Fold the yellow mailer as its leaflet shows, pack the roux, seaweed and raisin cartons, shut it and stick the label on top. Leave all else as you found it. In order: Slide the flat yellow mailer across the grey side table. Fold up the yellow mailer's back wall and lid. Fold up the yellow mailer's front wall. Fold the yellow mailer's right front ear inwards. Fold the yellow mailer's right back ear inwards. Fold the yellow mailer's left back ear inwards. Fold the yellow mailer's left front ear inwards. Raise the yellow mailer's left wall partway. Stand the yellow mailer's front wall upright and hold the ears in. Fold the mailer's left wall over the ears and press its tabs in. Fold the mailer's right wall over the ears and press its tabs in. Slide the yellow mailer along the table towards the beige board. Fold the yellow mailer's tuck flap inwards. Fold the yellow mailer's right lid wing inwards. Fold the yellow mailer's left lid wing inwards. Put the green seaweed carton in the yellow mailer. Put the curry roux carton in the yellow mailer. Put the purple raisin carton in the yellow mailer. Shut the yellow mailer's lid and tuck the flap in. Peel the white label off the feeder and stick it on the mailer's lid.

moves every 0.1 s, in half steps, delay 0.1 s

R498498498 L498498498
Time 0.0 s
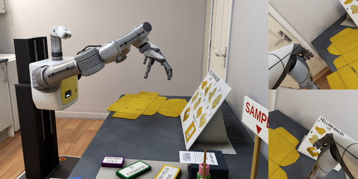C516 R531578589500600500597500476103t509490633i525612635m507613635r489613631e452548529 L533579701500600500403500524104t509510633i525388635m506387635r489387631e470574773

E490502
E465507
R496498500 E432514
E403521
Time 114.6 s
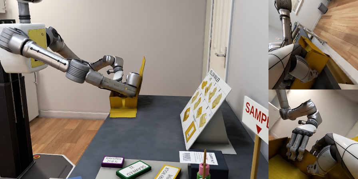C516 R492615674496582557494443582033t515526634i525575636m506576636r489575631e429568581 L479626681535593486520507598005t517459633i524436635m506438634r488439631e403600763

R498476496i499490498m500484494 L499500492508484503500t500502500i500499500m500499500r500499501
R498474495i500495499 L498500495508484503500r500499500
Ri500505501m500499499 L496500495508484503500
Ri501509501m500512504 L497500493508484503500t500501500r500499500
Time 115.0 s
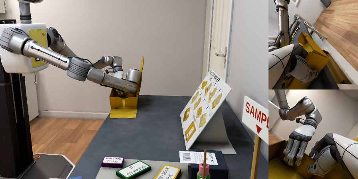C516 R492611674496584555495445584019t515526634i524564634m506559630r489575631e430565578 L479626680533594495508502600008t517461633i524435635m506437635r488438631e404601761

Ri501509501m500515505 L499502492508484503500t500501500i500498500m500499500r500498500
L498500495507488501500t499504500i500496500m500495500r500495500
Ri500503501 L498498496503492501500t500501500i500499500m500498500r500499500
L497498497497496499500t500501500i500501500r500499500
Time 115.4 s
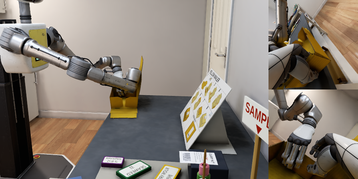C516 R492611674496584554495446584031t515526634i525574635m506574635r489575631e430565578 L479626679532595503498497600014t516463633i524433635m506434635r488435631e404602758

L498498501496498495500t500502501i501500500m500499501
L496498502493502494500t500500501i501502500m500502501r500501500
L496498502493504494500t500496499i500502499m500501500r500503500
L497498503494502496500t500501500i500499500m500501500r500501500
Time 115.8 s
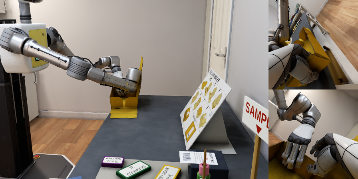C516 R492611674496584554495446584032t515526634i525575636m506574635r489575631e430565578 L479626679534594500498501600014t516464634i525434635m506434636r488435631e402603760

L499498503492502497500t500498500i500502500m500503500r500502500
L497498503491502495500t500498501i500502501m500505500r501500500
L497496503493502494500
L498496501497502497500t501496500i500505500
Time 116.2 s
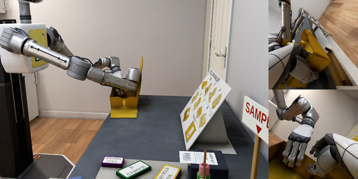C516 R492611674496584554495446584032t515526634i525575636m506574635r489575631e430565578 L479626680537593494499507600009t516462634i525436635m506437636r489437631e399604761

L497498499497502499500t500501500i500505500m500500499
Li500506500r499500500
Lt502485495i499507497m500505498r499502499
Lt504467486i497514493m500510496r500504499
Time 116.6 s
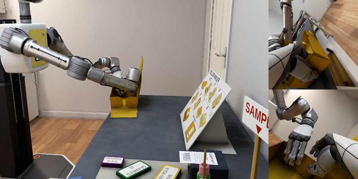C516 R492611674496584554495446584032t515526634i525575636m506574635r489575631e430565578 L479626680538592492501509600008t516464635i525440636m506438635r489436631e398604762

Lt507454475i496521488m499513494r500506498
Lt506458477
R496506495500504500500 Lt504467484i497518492m499510496
R494516492500508500500 Lt502475490i499515494m500508497r500502499
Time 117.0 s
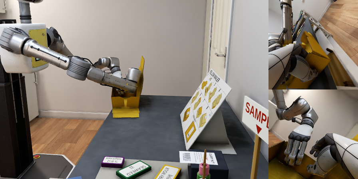C516 R492611674497584554495446584032t515526634i525575636m506574635r489575631e430565578 L479626680538592492501509600003t517458634i523438635m506439635r488439630e398604762

R493520490500508500500 Lt501483494i501511496m500506498
R496520491500506500500 Lt500487496i501509497m500505498r500499500
R498520495 Lt500489496i500508497m500504498r500499501
R497522499 Lt500491497i500506498r500498501
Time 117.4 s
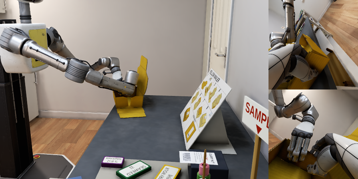C516 R492615672499584555500445584033t515526634i525578636m506574635r489575631e428568575 L479626680538592492500508600004t517459634i524438636m506439635r488439630e398604762

R496522502i499495499 Lt500492497m500503498r500499500
Ri499492499 L499498498t500492497i500505498m500502499r500501500
R498516501i499488498 Lt500492498m500501500r500501500
Ri499486498 Lt500493498i499504499
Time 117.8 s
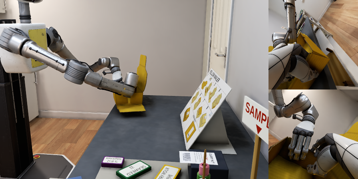C516 R492616672499583556500444583037t515526634i525584636m506574635r489575631e428569576 L479626680538592492500509600005t517461634i525438635m506440635r488439631e398604762

Ri499484497 Lt499493498
Ri498483497 Lt499493498
Ri498482497 Lt500492498
R496500500495502498500i498482497 Lt501480493i498511495m500505497r500502499
